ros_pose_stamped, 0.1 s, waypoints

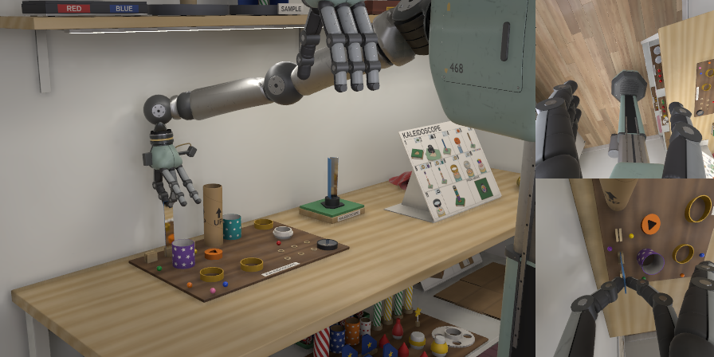R 499 -706 159, -4 9 -100, -34 94 10, 0, tips 0 -9 146, 23 99 133, 0 8 148, -23 103 129. L 476 99 553, 0 0 -100, 0 -100 0, 126, tips 0 76 145, 23 -74 147, 0 -74 147, -23 -74 147. Base. Camera 894 872 634, -38 -89 -25, -92 39 0
right_pose: {position: {x: 0.4994, y: -0.7057, z: 0.1586}, orientation: {x: 0.172, y: -0.984, z: -0.047, w: 0.012}}
right_gripper: {position: 0.0000}
right_thumb: {thumb_x: 0.0000, thumb_y: -0.0094, thumb_z: 0.1456}
right_index: {index_x: 0.0230, index_y: 0.0988, index_z: 0.1325}
right_middle: {middle_x: 0.0000, middle_y: 0.0075, middle_z: 0.1476}
right_ring: {ring_x: -0.0230, ring_y: 0.1027, ring_z: 0.1288}
left_pose: {position: {x: 0.4756, y: 0.0994, z: 0.5525}, orientation: {x: -1.000, y: 0.000, z: 0.001, w: 0.001}}
left_gripper: {position: 0.1261}
left_thumb: {thumb_x: 0.0000, thumb_y: 0.0757, thumb_z: 0.1449}
left_index: {index_x: 0.0230, index_y: -0.0740, index_z: 0.1466}
left_middle: {middle_x: 0.0000, middle_y: -0.0740, middle_z: 0.1466}
left_ring: {ring_x: -0.0230, ring_y: -0.0740, ring_z: 0.1466}
base: {forward: 0.0000, left: 0.0000, turn_left: 0.000}

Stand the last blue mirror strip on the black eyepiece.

right_pose: {position: {x: 0.4991, y: -0.7053, z: 0.1660}, orientation: {x: 0.165, y: -0.985, z: -0.043, w: 0.013}}
right_thumb: {thumb_x: 0.0000, thumb_y: -0.0083, thumb_z: 0.1443}
right_index: {index_x: 0.0230, index_y: 0.1025, index_z: 0.1289}
right_middle: {middle_x: 0.0000, middle_y: 0.0049, middle_z: 0.1451}
right_ring: {ring_x: -0.0230, ring_y: 0.1026, ring_z: 0.1295}
left_pose: {position: {x: 0.4758, y: 0.0994, z: 0.5520}, orientation: {x: -1.000, y: 0.000, z: 0.000, w: 0.000}}
base: {forward: -0.0003, left: -0.0002, turn_left: -0.001}
